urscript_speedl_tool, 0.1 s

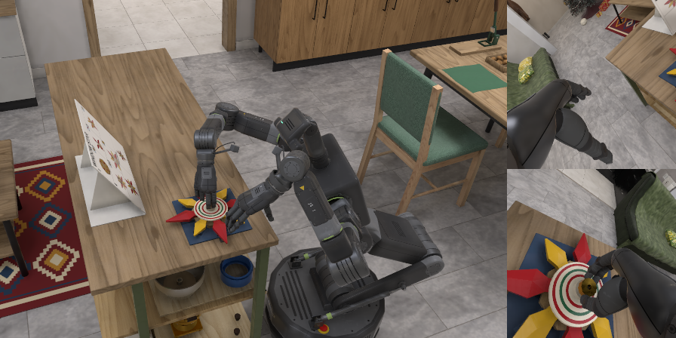R -88 1253 1341, 0 100 1, 8 1 -100, 24, tips 14 26 124, 24 66 125, 6 65 125, -10 40 62, -21 39 56. L 43 1020 1020, 0 100 0, 98 0 21, 96, tips 15 12 123, 21 -106 124, 4 -106 125, -13 -107 122, -28 -104 102. Base. Camera 2103, 3 63 77, 100 -5 0

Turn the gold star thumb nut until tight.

speedl(in_tool([0.000, 0.000, 0.000, 0.00, -0.02, 1.84]), a=5) # right
rq_move(230) # right
set_thumb([0.000, 0.000, 0.000]) # right
set_index([0.000, 0.000, 0.000]) # right
set_middle([0.000, 0.000, 0.000]) # right
set_ring([0.001, -0.001, -0.017]) # right
set_little([0.000, 0.000, 0.000]) # right
speedl(in_tool([0.000, 0.000, 0.000, 0.00, 0.00, 0.00]), a=5) # left
rq_move(0) # left
set_thumb([0.000, 0.000, 0.000]) # left
set_index([0.000, 0.000, 0.000]) # left
set_middle([0.000, 0.000, 0.000]) # left
set_ring([0.000, 0.000, 0.000]) # left
set_little([0.000, 0.000, 0.000]) # left
set_base([0.000, 0.000, 0.00])
